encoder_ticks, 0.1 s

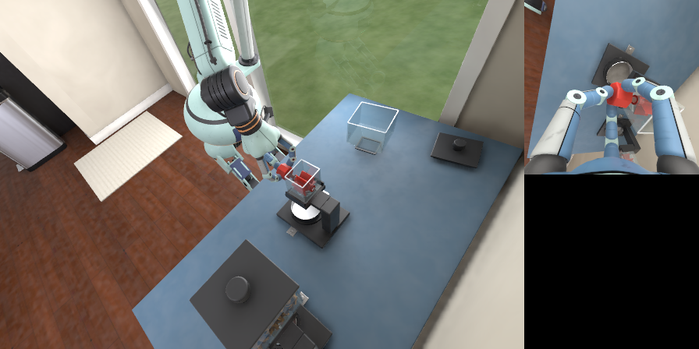R joints 31 11 114 31 40 -50, 409 -184 161, 26 12 -96, 97 -7 25, 22, tips 0 -6 145, 22 12 146, -23 13 146. Torso joints 175. Base. Camera 747 -443 686, -54 32 -78, 71 67 -22
2404,2172,3349,2397,2502,1477,22,0,-6,145,22,12,146,-23,13,146,175,0,0,2048

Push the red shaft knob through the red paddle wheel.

2445,2223,3293,2482,2608,1408,7,0,3,140,-1,6,136,1,5,135,175,0,0,2048
